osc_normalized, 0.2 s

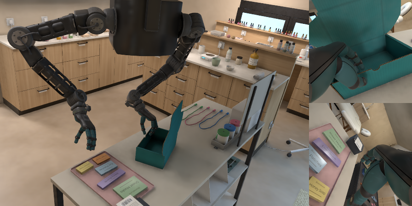R 278 -322 1023, 39 -26 -88, 81 56 20, 96, tips 15 -11 122, 21 105 124, 4 107 124, -13 109 121. L 114 37 945, 37 -6 -92, -60 -78 -19, 20, tips 15 -29 124, 21 -64 125, 4 -65 125, -13 -65 122. Base. Camera 1311 -389 1770, -84 31 -45, 30 95 11

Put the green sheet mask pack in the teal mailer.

[0.000, 0.000, 0.000, 0.000, 0.000, 0.000, -1.00, 0.000, 0.000, 0.000, 0.000, 0.000, 0.000, 0.000, 0.000, 0.000, 0.000, 0.000, 0.000, -0.030, 0.034, 0.169, 0.032, -0.020, -0.057, 0.47, 0.000, 0.000, 0.000, 0.000, 0.000, 0.000, 0.000, 0.000, 0.000, 0.000, 0.000, 0.000, 0.000, 0.000, 0.000]
